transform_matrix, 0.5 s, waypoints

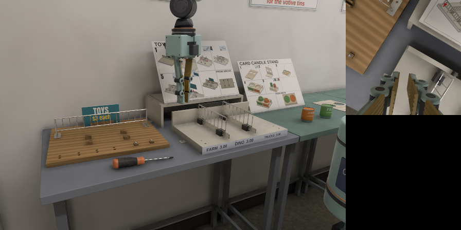R 541 -475 167, -1 1 -100, -93 -36 1, 18. Base. Camera 1006 392 411, -41 -86 -31, -90 43 0
matrix: 0.363 -0.932 -0.012 0.541 -0.932 -0.363 0.009 -0.475 -0.012 0.008 -1.000 0.167; gripper: 0.018
base: 0.000 0.000 0.000

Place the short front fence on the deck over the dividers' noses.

matrix: 0.805 -0.594 0.006 0.701 -0.594 -0.805 0.006 -0.553 0.001 -0.009 -1.000 0.156
